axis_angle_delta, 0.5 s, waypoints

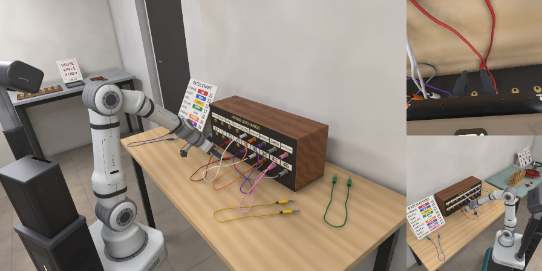R 529 -169 62, 53 -36 -77, 56 83 0, 24. Base. Camera -424 -698 682, 77 48 -43, 48 -87 -11

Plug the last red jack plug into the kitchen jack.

position: 1.9 -1.3 -2.5; rotation: -0.39 -0.39 0.83 3.7
base: 0.0 0.0 0.0
